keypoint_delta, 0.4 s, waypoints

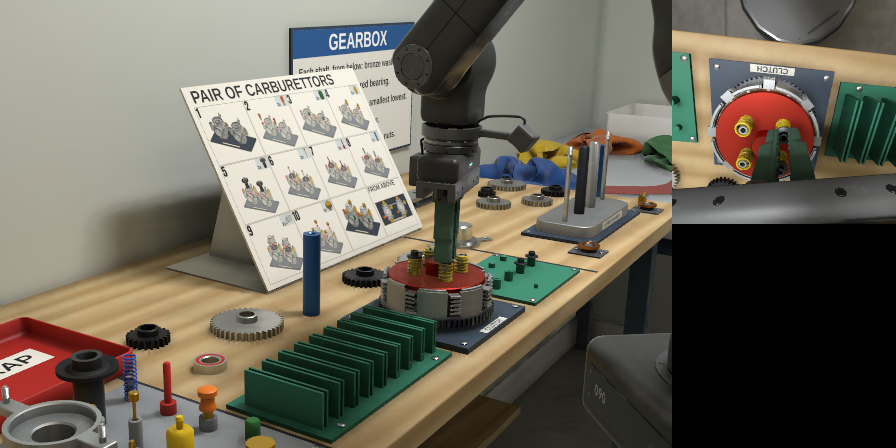R 134 302 1024, -1 100 0, -38 0 -92, 9. Base. Camera 394, 0 26 97, 100 -1 0

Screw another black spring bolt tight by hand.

R500500500506499514494499486 B500500500
